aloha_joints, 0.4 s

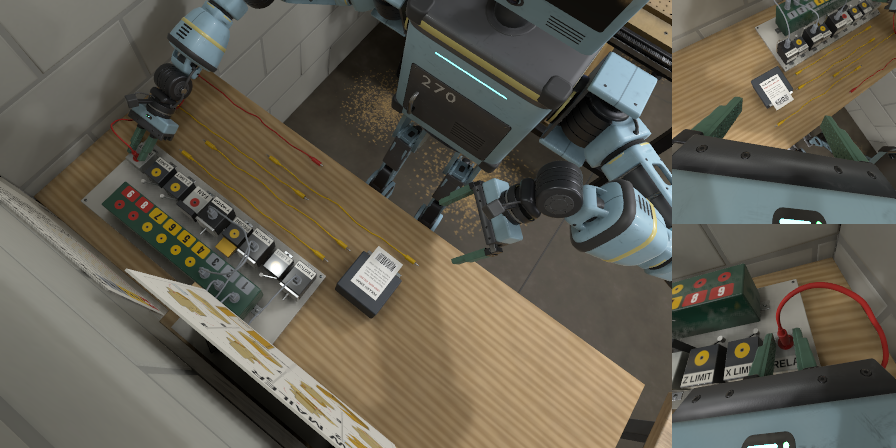R joints 74 69 -88 67 -77 8 -14, 598 -594 64, 83 -1 -56, 0 -100 1, 25. L joints 111 60 -75 135 -90 72 -147, 384 153 331, 42 -42 -81, -72 -70 -1, 110. Torso joints 501. Base. Camera 775 92 1140, -30 -14 -94, -60 79 7
[1.938, 1.044, -1.308, 2.354, -1.564, 1.260, -2.566, 1.00, 1.292, 1.202, -1.543, 1.165, -1.347, 0.136, -0.246, 0.23, 0.501, 0.000, 0.000, 0.000]

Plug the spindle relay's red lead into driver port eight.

[1.937, 1.046, -1.308, 2.356, -1.564, 1.259, -2.566, 1.00, 1.465, 1.285, -1.760, 1.291, -1.582, 0.102, 0.054, 0.23, 0.501, 0.000, 0.000, 0.000]
